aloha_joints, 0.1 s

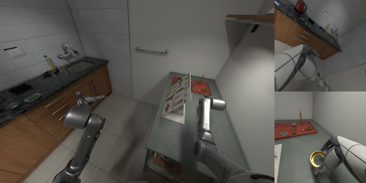R joints 26 18 31 73 -8 -61 54, 672 -632 51, 43 14 -89, 33 -94 1, 37, tips 13 14 134, 17 87 136, 7 47 72, -11 45 63. L joints 11 14 -21 138 -22 -92 126, 577 242 298, 86 -40 -32, -31 -90 30, 73, tips 9 10 133, 17 -111 135, 7 -47 80, -11 -43 71. Torso joints 845. Base. Head -2 40. Camera 141 -5 694, 76 -3 -65, -4 -100 0
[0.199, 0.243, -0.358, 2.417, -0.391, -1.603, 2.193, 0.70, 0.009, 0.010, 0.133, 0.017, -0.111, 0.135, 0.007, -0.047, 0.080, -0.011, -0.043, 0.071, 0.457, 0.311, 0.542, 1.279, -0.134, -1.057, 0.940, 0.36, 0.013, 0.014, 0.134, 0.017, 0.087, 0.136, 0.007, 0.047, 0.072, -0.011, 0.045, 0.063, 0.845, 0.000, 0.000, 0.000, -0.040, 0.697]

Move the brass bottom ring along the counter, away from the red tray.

[0.199, 0.243, -0.358, 2.417, -0.391, -1.602, 2.193, 0.70, 0.009, 0.010, 0.133, 0.017, -0.113, 0.135, 0.007, -0.047, 0.080, -0.011, -0.043, 0.071, 0.352, 0.261, 0.541, 1.534, -0.038, -1.190, 0.829, 0.21, 0.015, 0.042, 0.129, 0.019, 0.060, 0.131, 0.007, 0.047, 0.069, -0.011, 0.045, 0.061, 0.845, 0.000, 0.000, 0.000, -0.039, 0.697]
